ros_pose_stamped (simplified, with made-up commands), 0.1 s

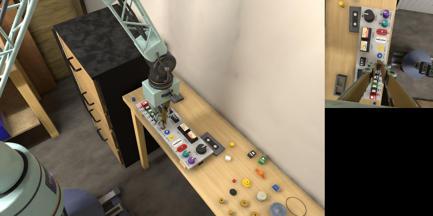R 660 -91 91, 0 -1 -100, -100 -3 0, 16. Base. Camera 331 -625 947, 33 54 -78, 84 -55 -2
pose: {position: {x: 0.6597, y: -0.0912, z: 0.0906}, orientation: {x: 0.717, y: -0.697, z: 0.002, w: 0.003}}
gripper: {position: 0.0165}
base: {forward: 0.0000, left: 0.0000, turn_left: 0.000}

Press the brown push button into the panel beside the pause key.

pose: {position: {x: 0.6604, y: -0.0915, z: 0.0885}, orientation: {x: 0.717, y: -0.697, z: 0.000, w: 0.000}}
gripper: {position: 0.0093}
